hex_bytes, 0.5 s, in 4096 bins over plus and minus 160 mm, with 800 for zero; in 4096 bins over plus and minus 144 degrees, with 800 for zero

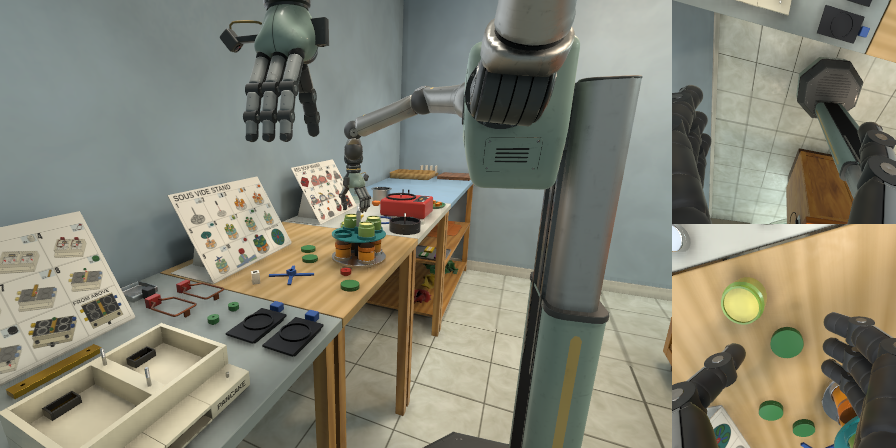R 66 340 1462, -1 100 -1, 80 0 -60, 67, tips 0 -43 145, 23 41 147, 0 42 147, -23 41 147. L -59 5 522, 0 100 0, 31 0 95, 126, tips 0 76 145, 23 -74 147, 0 -74 147, -23 -74 147. Base. Camera 466, -1 27 96, 100 2 0

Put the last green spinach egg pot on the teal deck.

94F5EB9A37FD80471678C8008008008008008008008008008008008008038077FF802800800000800800800800800800800800800800800800800800800
